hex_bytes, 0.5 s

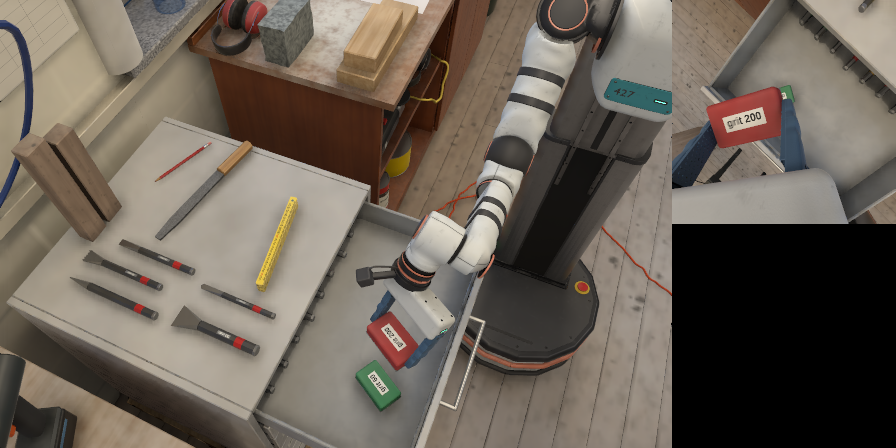R 47 902 393, -41 87 -27, -56 0 83, 89. Camera 1893, -3 83 55, 100 4 0

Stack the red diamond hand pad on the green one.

6C6800A228008008002C7
